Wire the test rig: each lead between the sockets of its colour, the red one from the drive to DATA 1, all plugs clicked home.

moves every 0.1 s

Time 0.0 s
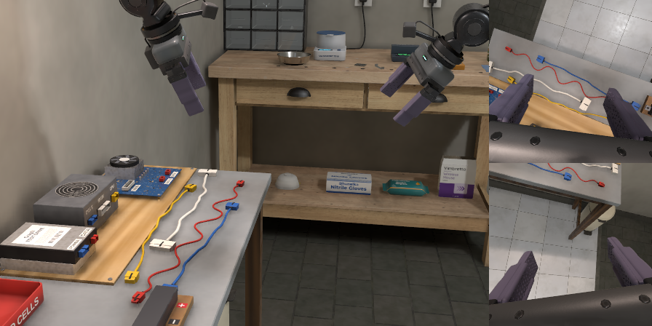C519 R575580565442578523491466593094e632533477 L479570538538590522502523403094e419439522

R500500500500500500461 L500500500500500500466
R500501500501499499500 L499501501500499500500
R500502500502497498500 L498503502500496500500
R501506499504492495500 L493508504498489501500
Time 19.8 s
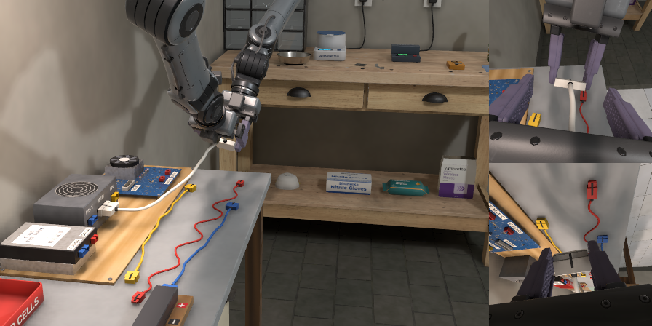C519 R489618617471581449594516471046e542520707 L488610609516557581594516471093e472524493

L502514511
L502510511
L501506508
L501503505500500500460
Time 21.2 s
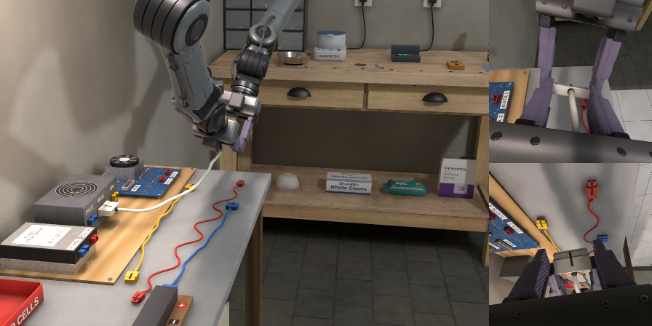C519 R489618617471581449594515471059e542520707 L489615614516557581594516471045e473528499

R500499501
R501497502
R504490506 L500499499
R507483512 L499497497500499500500
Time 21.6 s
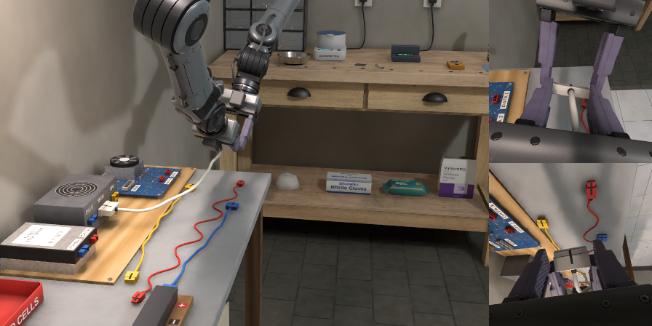C519 R490616618471581449594515471059e543518709 L489615614516557581594516471045e473528499

R508480520 L496495494500497499500
R508482526 L492492491499494498500
R507487527 L486490491496488496500
R506494526 L479491493494481494500
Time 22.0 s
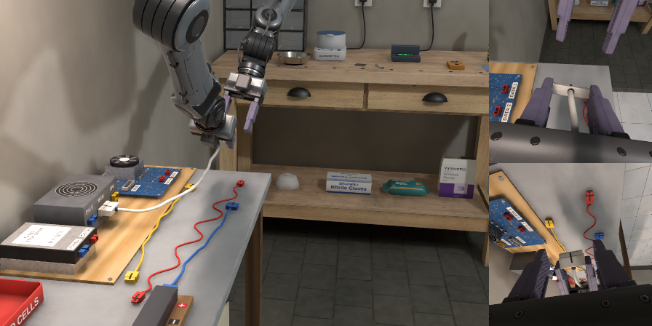C519 R494608628471581449594516471059e548509716 L485612611509559580597512480045e474526494

R504498519 L475492495493476493500
R503500511 L473492496492473493500
R501501504 L473492497492471492500
R500501502 L472493496492471492500
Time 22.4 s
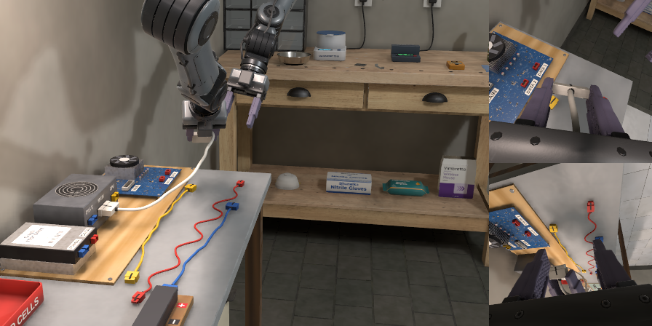C519 R495608634471581449594515471059e551505718 L474608609486568572598500519045e478527490

L473495496491472492500
L473496496491472491500
L474499496492472491500
L475503495491472492500
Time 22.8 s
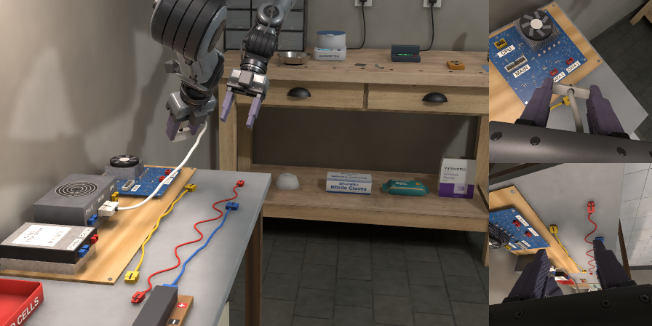C519 R495608634471581449594515471059e551505718 L462607607469579553580492559045e481530493

L476506495491472492500
L476507495491472492500
L476508495491472491500
L476507495491472491500
